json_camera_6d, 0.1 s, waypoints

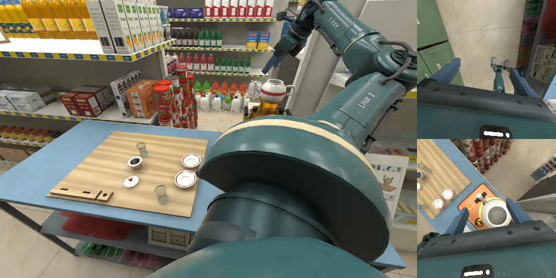R 242 -280 613, -34 46 82, 64 -52 56, 83. L -545 333 -23, 0 79 61, 45 -55 70, 110. Base. Head -63 38. Camera 1381, 0 -79 -62
{"right": {"position": [0.242, -0.280, 0.613], "rotation": [-0.689, -0.715, 0.119, 0.640, -0.522, 0.564], "gripper": 0.083}, "left": {"position": [-0.545, 0.333, -0.023], "rotation": [-0.891, -0.280, 0.358, 0.455, -0.547, 0.703], "gripper": 0.110}, "base": [0.000, 0.000, 0.000], "head": [-1.098, 0.663]}

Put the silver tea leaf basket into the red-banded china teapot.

{"right": {"position": [0.158, -0.259, 0.626], "rotation": [-0.694, -0.714, 0.096, 0.624, -0.529, 0.576], "gripper": 0.074}, "left": {"position": [-0.545, 0.333, -0.022], "rotation": [-0.891, -0.280, 0.359, 0.455, -0.548, 0.702], "gripper": 0.110}, "base": [0.000, 0.000, 0.000], "head": [-1.096, 0.663]}
